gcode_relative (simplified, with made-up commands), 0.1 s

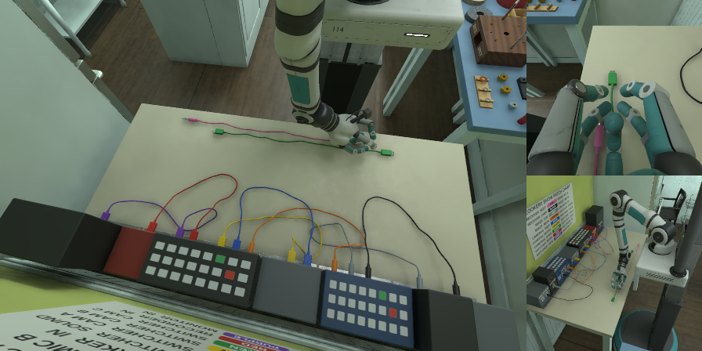R 295 110 49, -1 82 -57, 59 -45 -67, 25, tips 0 -28 146, 27 -9 147, 8 10 146, 12 -17 93, -12 -4 147. Base. Camera 762 -85 735, -39 -15 -91, -21 97 -7

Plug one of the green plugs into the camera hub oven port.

G91 G1 X-0.2 Y0.6 Z-0.6 A-0.1 B0.1 C0.0 S25.2
